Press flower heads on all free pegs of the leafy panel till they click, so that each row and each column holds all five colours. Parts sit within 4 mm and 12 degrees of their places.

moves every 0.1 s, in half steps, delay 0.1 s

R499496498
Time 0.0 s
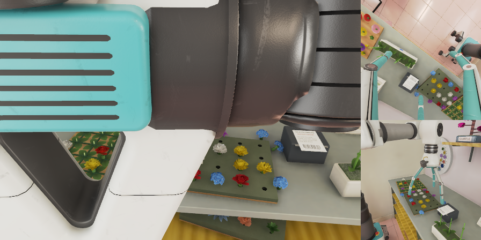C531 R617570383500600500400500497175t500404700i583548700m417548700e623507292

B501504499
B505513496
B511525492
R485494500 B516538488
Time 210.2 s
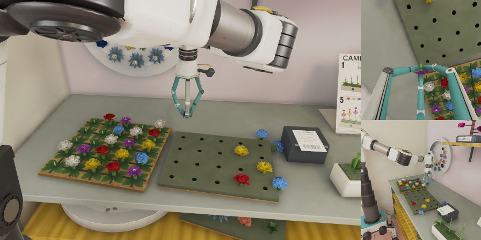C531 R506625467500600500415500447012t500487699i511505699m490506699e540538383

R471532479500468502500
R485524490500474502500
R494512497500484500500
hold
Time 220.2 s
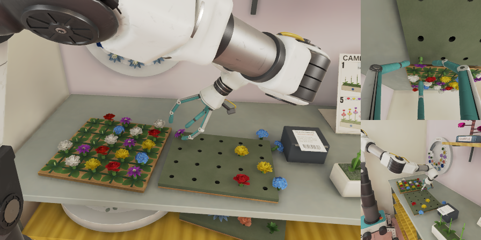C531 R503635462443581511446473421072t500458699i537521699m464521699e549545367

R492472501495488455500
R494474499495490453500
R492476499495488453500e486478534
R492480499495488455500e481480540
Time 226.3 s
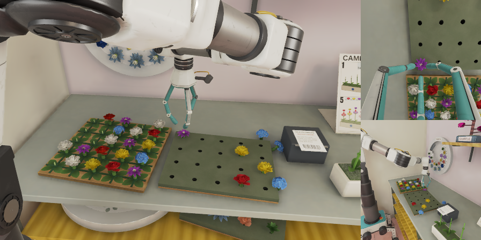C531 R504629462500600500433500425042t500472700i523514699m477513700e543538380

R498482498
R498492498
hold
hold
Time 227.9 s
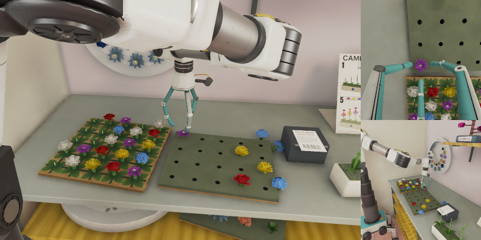C531 R505634462500600499434499425056t500466700i530518699m471517700e541541380

R498536498e491510503
R498532498t500503500i498499500m502498500
R498522498
R498514498
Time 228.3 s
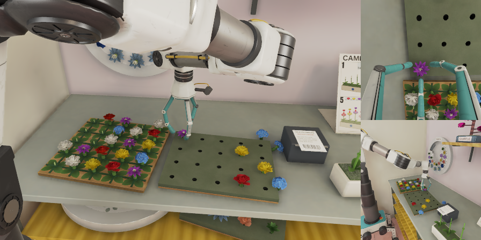C531 R505641462500600499433499425055t500467700i530517699m471517700e540543381

R498508498m501500500
Ri498499500m501500500
hold
Rt500502500i498499500m502499500
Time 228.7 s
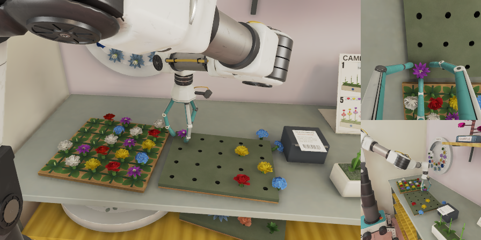C531 R505643462500600500433500425050t500469700i528516699m473516700e539544381

hold
Rt500503500i499499500m502499500
Ri498499500m502499500
Rt500502500i498499500m502499500
Rt500502500m502499500
Rt500502500i499499500
Rt500500499i499499500
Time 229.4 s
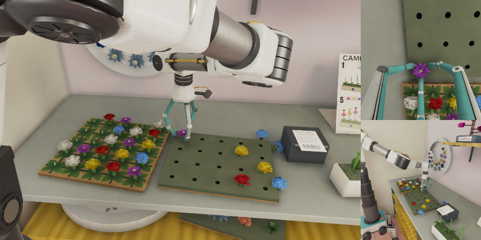C531 R505643462500600500433500425042t500473700i525514699m477514699e539544381

Ri499499500
Rt500499500
hold
hold
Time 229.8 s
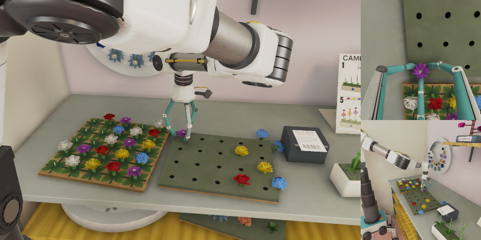C531 R505643462500600500433500425041t500473699i524513699m477513699e539544381

R498490498
R498478498
R498456500
R496436499
R482410501
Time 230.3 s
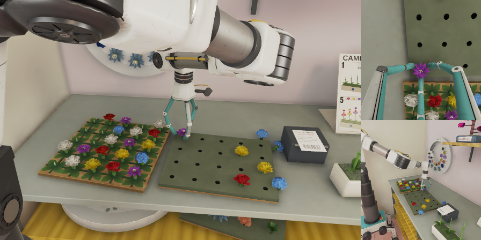C531 R505640462500600500433500425041t500473700i524513699m477513699e540542381

R463394502
R428406505
R399432508
R377464511
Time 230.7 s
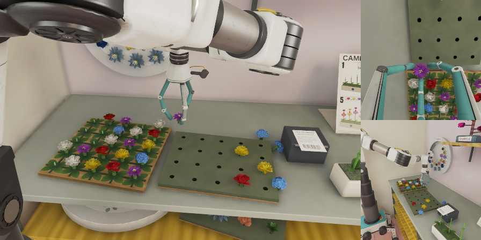C531 R499624463500600500433500425041t500473700i524513699m477513699e542537382

R368482513e437506555
R367494511
R366496513
R365498511
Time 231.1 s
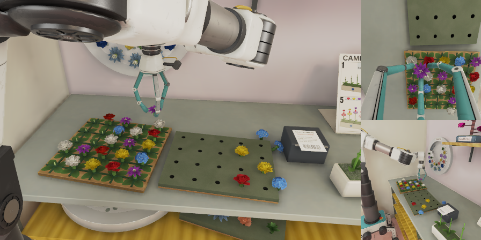C531 R477619465500600500433500425041t500473700i524513699m477513699e531538392

R365498511
R367498511
R366496513
R366496513
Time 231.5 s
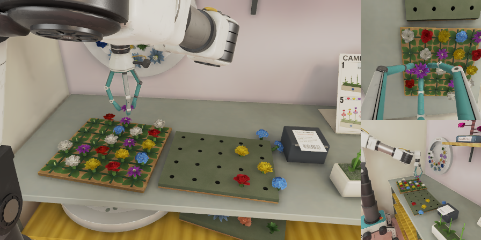C531 R450619468500600499433499425041t500473700i524513699m477513699e510541402

R367498511
R375498510e398496530
R387498508e405492525
R410496508
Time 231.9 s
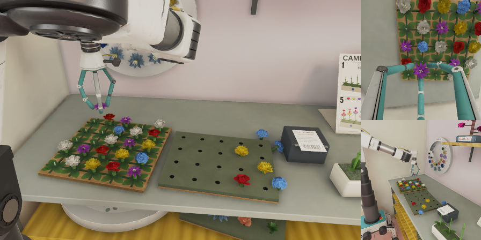C531 R427619470500600499434499425041t500473700i524513699m477513699e491541408

R431498503
R457498501
R476498500
hold
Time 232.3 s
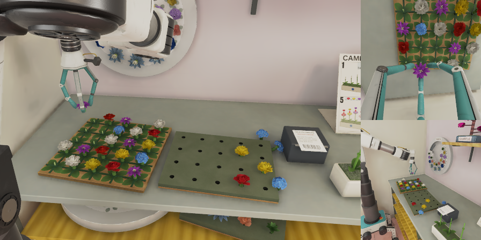C531 R416619471500600499433499425041t500473700i524513699m477513699e484540410

R494498499
hold
hold
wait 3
R498516498
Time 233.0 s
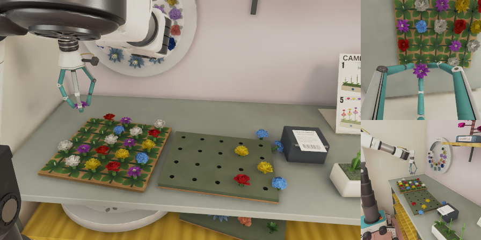C531 R414619472500600500433500425041t500473700i524513699m477513699e482540410

R498536498
R498560498
R498574498
R498572500
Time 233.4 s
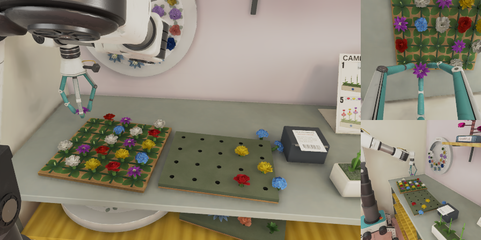C531 R415627472500600499434499425041t500473700i524513699m477513699e481543409

R498564498
R500544498
R498528498
R498512498
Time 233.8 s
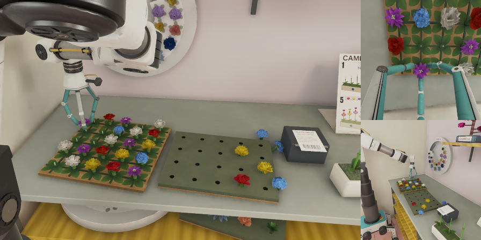C531 R415638472500600499433499425041t500473700i524513699m477513699e478547407

hold
hold
hold
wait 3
R498500500t500494500i505503500m495503500
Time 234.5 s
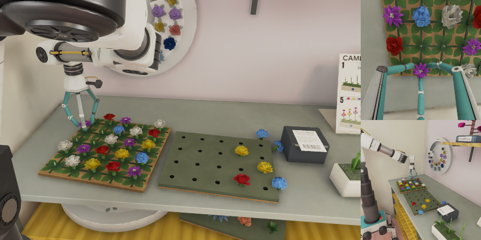C531 R415639472500600500433500425041t500473700i524513699m477513699e477548406

R498502500t500493500i506504500m493504500
hold
R498498498
R498494498
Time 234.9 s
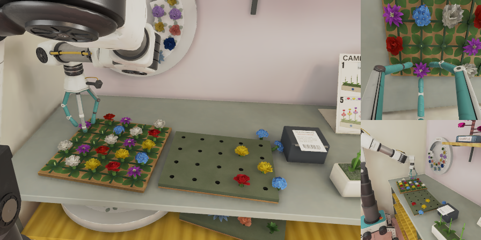C531 R415639472500600500434499425055t500466700i529517699m471517700e477548406

R498490498
R498486498
R498482498
R498478498
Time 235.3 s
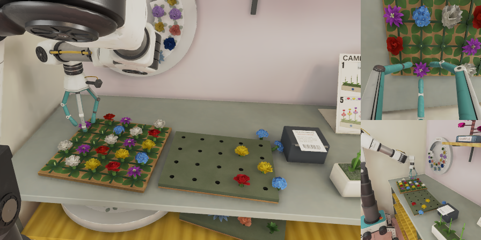C531 R415638472500600500433500425056t500466700i530517699m470517700e477548406

R498474498500500498500t500503500i498499500m502498500
R494480497503500484500t500508500i493496500m507496500
R493486495506500473500t500512500i490494500m510494500
R489492494506500475500t500512500i490494500m511494500
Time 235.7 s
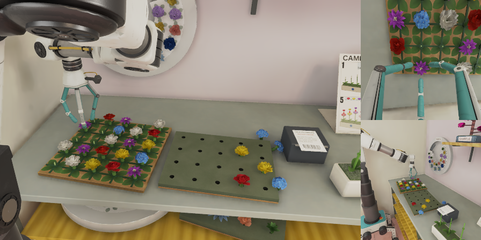C531 R415635472502600500433502425050t500469700i527516699m473516700e477547407

R494494497t500512500i490494500m510494500
Rt500502500i499499500m502499500
R500496500t500510497i488493496m512493496
Rt500503500i498499500m502499500
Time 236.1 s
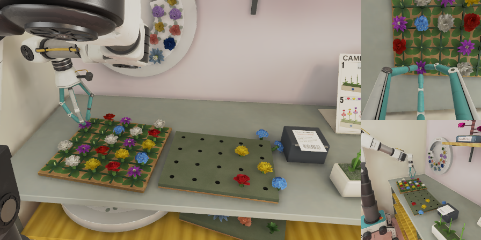C531 R414634471513599503434511426022t500483700i516509699m484509700e471545408

R498498498t500503501i497499501m503498501
R498500498t500500501i499500500m501499500
R498502498t500514494i482489492m519489492
R498504498t500501500i499499500m501500500
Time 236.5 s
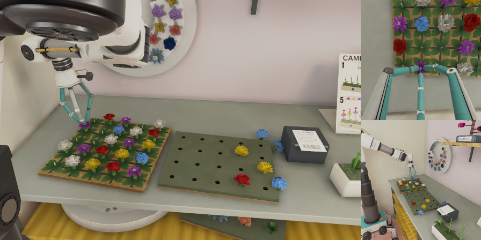C531 R415634472513599503434511426014t500487700i512507699m489506699e471545408

R498506498t500503500i497498500m503498500
R498510498t500495502i505504503m494504503
R498512498
R498512498t500496501
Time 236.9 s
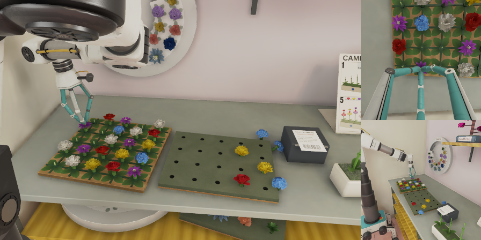C531 R415635472513599503434511426002t500492698i506504698m494503698e471546407

R498514498i504503502
hold
Ri504504503
hold
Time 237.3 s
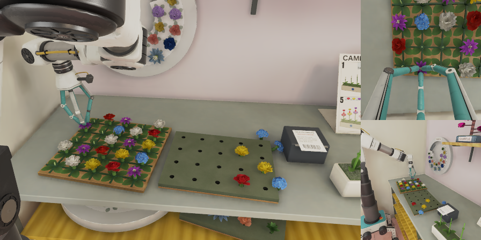C531 R414636472513599503434511426009t500488699i509504697m490506699e470546407

Rt500499501i505505504
hold
R503510496498500502500t500495501i509508504m497502500
R507498497495500515500t500488500i515512504m492505500
R515480496494502527500t500481500i523516504m488507500e575498502
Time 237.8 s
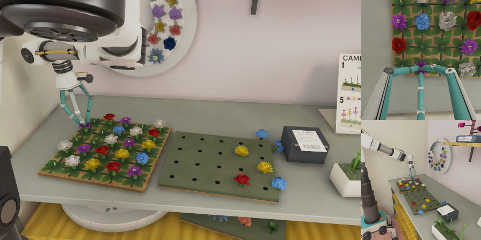C531 R414636472513599503434510425013t500485700i509504698m488507699e469546407

R534460489494502525500t500483500i530519503m485508500
R555442485t500489500i515508499m488507500
R583450475i502500498
R608466471i495495499m497502500
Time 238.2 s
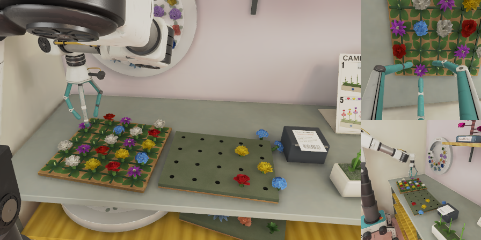C531 R420629470500600500433500426061t500465700i536522701m471516699e484545407

R623484465500500500500i495496499
R629492464
R629496464
R629498464
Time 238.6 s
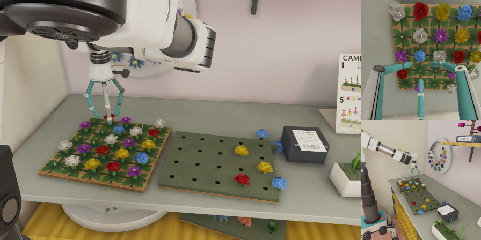C531 R442626464500600500433500426058t500465700i531518699m470517699e506545402

R627498466e604484448
R627498466
R627498466
R627500464
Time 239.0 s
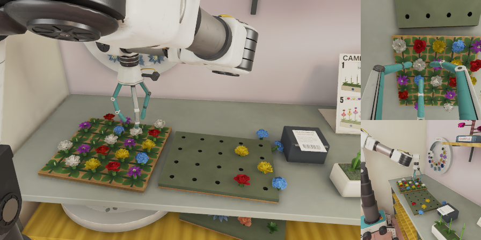C531 R466626459500600500433500426057t500465700i531518699m470517699e526543392

R627498464
R629498464
R629496466
R629498466
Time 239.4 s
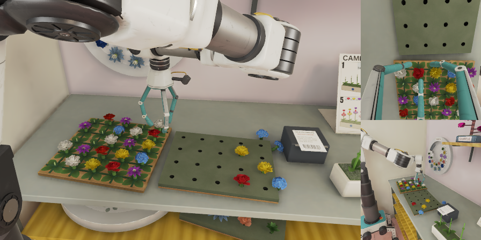C531 R490627452500600500433500426057t500465700i531518699m470517699e541540380

R627498466
R627498464
R627496466
R629496464e546464439
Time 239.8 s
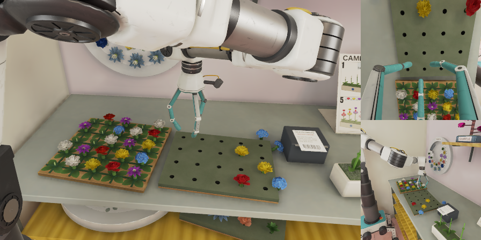C531 R513627446500600500433500426057t500465700i531518699m470517699e553535368

R629498466
R627498466
R619502466
R608504471
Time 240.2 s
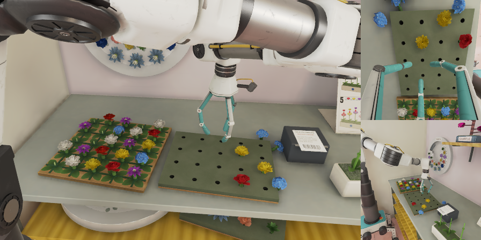C531 R536627440500600500433500426057t500465700i531518699m470517699e561529357

R585510477
R559514483
R530516489
R513512494
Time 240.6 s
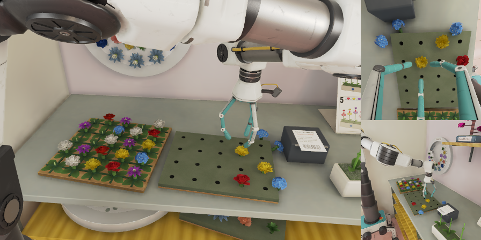C531 R551629437499600500433500426057t500465700i531518699m470517699e564526350

hold
R498500498
hold
hold
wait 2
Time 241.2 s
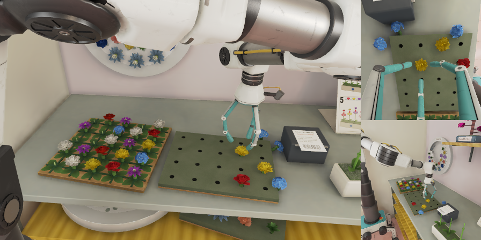C531 R552631436500600500433500426057t500465700i531518699m470517699e564527350

hold
R500508498
R502520498
R500532498
R498538498
R498540498
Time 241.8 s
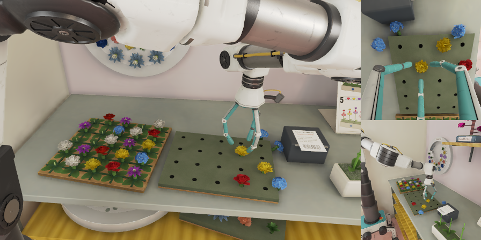C531 R553635436500600500433500426057t500465700i531518699m470517699e563529351

R498540498t500503500i498499500m502499500
R498530500t500505500i496498500m504498500
R498520498
Ri498499500
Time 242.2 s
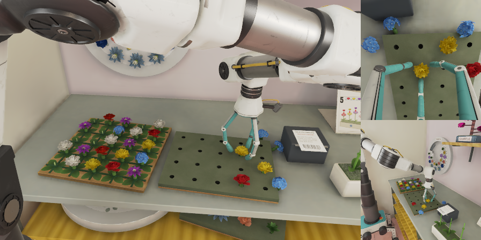C531 R553641436500600500433500426053t500468700i529517699m472516699e562531352

R498502498i499499500
hold
Rt500501500m501499500
Rt500502500i499499500m502499500
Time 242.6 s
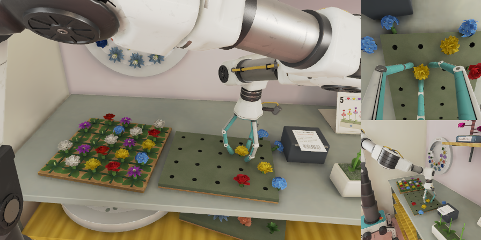C531 R553643436500600500433500426048t500470700i527515699m474515699e561532352

hold
Rt500502500i498499500m502499500
Rt500502500
Ri498499500
Rt500502500m502499500
Ri498499500
Rt500500499m500499500
Rt500499500m499500500
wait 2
R496488499
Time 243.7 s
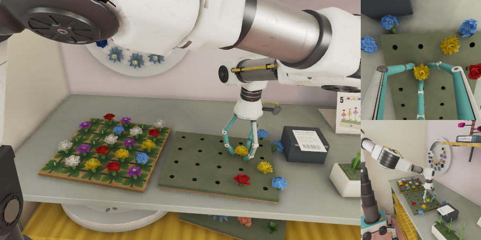C531 R553643436500600500433500426040t500473700i523513699m477513699e561532352

R496478499
R498456500
R496436497
R484410501500504500500e513464492
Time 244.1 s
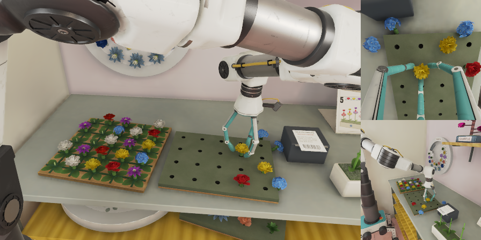C531 R553638437500600500433500426040t500473700i523513699m477513699e562531352

R465396504500508500500e512462498
R433406516500510500500
R403432523498512500500
R382462530498512500500
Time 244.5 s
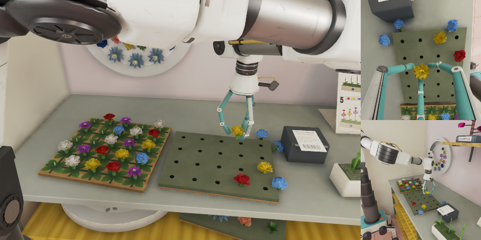C531 R545622438500600501430500429040t500473700i523513699m477513699e564525350

R373480532500512500500
R369492532500512502500
R369496532500512502500
R369498532500512500500e454526570
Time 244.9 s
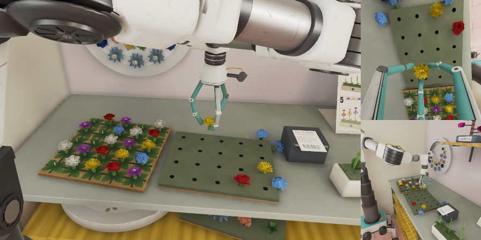C531 R523619444500600500424500435040t500473700i523513699m477513699e560528360

R369498532500512500500
R369498532500512500500
R370498530500512500500
R370498530500512500500
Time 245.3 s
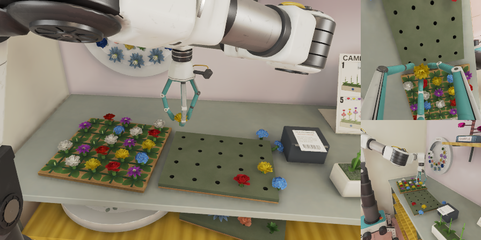C531 R500619450500600500420499440040t500473700i523513699m477513699e551533372

R369496532502512500500
R369496532502512500500
R369498532500512500500
R371498532500512500500
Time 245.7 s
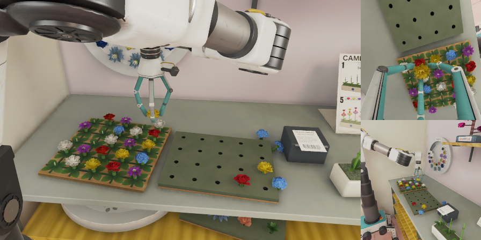C531 R477619456500600500415500447040t500473700i523513699m477513699e538539385

R371498532500512500500e411512561
R372496530502512500500e408508558
R372496530502512500500
R378498527502512500500
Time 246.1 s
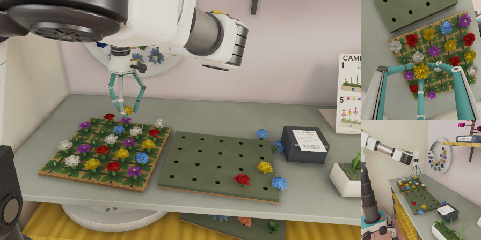C531 R454619462500600500412500453040t500473700i523513699m477513699e521541397

R388496527500512500500
R412496520500512500500
R435496516502512500500
R458498507502510500500
